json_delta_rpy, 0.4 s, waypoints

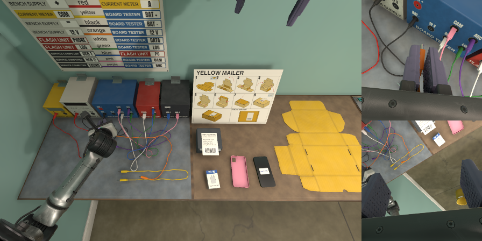R 613 25 643, 0 0 -100, 0 -100 0, 94. L 375 484 176, 53 66 -53, 78 -63 -1, 10. Base. Camera 219 28 823, 43 21 -88, 43 -90 0

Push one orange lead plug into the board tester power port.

{"right": {"position": {"x": -0.1, "y": 0.1, "z": 0.8}, "rotation": {"roll": -0.1, "pitch": 0.0, "yaw": 0.0}}, "left": {"position": {"x": 32.3, "y": 48.6, "z": -60.0}, "rotation": {"roll": -0.1, "pitch": -0.1, "yaw": -16.6}, "grip": 0.00}, "base": {"forward": 0.0, "left": 0.1, "turn_left": 0.0}}
